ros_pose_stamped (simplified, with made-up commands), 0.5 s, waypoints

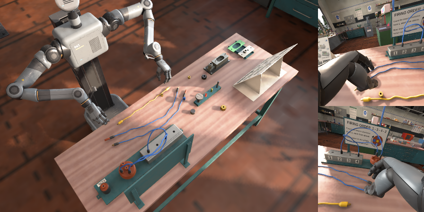R 523 -179 1030, 26 37 -89, 94 -31 15, 32, tips 16 22 124, 26 71 125, 6 71 125, -13 40 66. L 524 286 1026, 25 -38 -89, -95 -29 -14, 32, tips 17 -23 124, 26 -71 125, 6 -71 124, -13 -40 66. Base. Camera 1324 -383 2282, -43 34 -83, 65 76 -3
right_pose: {position: {x: 0.5225, y: -0.1788, z: 1.0296}, orientation: {x: -0.778, y: -0.583, z: -0.222, w: 0.072}}
right_gripper: {position: 0.0318}
right_thumb: {thumb_x: 0.0164, thumb_y: 0.0224, thumb_z: 0.1238}
right_index: {index_x: 0.0257, index_y: 0.0706, index_z: 0.1250}
right_middle: {middle_x: 0.0056, middle_y: 0.0709, middle_z: 0.1246}
right_ring: {ring_x: -0.0131, ring_y: 0.0399, ring_z: 0.0664}
left_pose: {position: {x: 0.5238, y: 0.2864, z: 1.0260}, orientation: {x: 0.772, y: -0.592, z: 0.218, w: 0.077}}
left_gripper: {position: 0.0318}
left_thumb: {thumb_x: 0.0168, thumb_y: -0.0228, thumb_z: 0.1239}
left_index: {index_x: 0.0257, index_y: -0.0711, index_z: 0.1248}
left_middle: {middle_x: 0.0056, middle_y: -0.0712, middle_z: 0.1245}
left_ring: {ring_x: -0.0131, ring_y: -0.0402, ring_z: 0.0663}
base: {forward: 0.0000, left: 0.0000, turn_left: 0.000}

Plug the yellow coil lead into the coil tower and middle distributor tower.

right_pose: {position: {x: 0.5166, y: -0.1186, z: 0.9952}, orientation: {x: -0.756, y: -0.646, z: -0.006, w: -0.108}}
right_gripper: {position: 0.0316}
right_thumb: {thumb_x: 0.0165, thumb_y: 0.0224, thumb_z: 0.1238}
right_index: {index_x: 0.0255, index_y: 0.0707, index_z: 0.1250}
right_middle: {middle_x: 0.0056, middle_y: 0.0710, middle_z: 0.1245}
right_ring: {ring_x: -0.0131, ring_y: 0.0399, ring_z: 0.0665}
left_pose: {position: {x: 0.5146, y: 0.3207, z: 0.9936}, orientation: {x: 0.745, y: -0.659, z: 0.009, w: -0.107}}
left_gripper: {position: 0.0316}
left_thumb: {thumb_x: 0.0169, thumb_y: -0.0226, thumb_z: 0.1239}
left_index: {index_x: 0.0255, index_y: -0.0707, index_z: 0.1248}
left_middle: {middle_x: 0.0056, middle_y: -0.0713, middle_z: 0.1244}
left_ring: {ring_x: -0.0133, ring_y: -0.0402, ring_z: 0.0664}
